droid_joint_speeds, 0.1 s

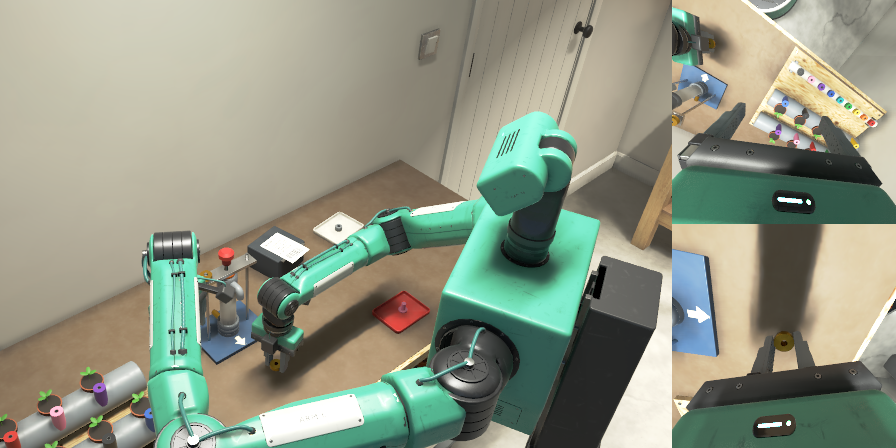R joints 52 19 -76 95 54 -92 -16, 519 -16 58, 1 0 -100, -100 5 -1, 28. L joints 91 47 -82 103 92 -98 55, 584 242 350, 0 0 -100, 0 100 0, 110. Torso joints 721. Base. Camera 14 989 1346, 28 -74 -61, -91 -41 7

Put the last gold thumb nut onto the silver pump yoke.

[0.39, 0.31, -0.02, 0.22, 0.45, -0.08, -1.54, 1.00, 0.00, 0.01, 0.00, 0.00, 0.00, 0.00, 0.00, 0.00, 0.000, 0.000, 0.000, 0.00]
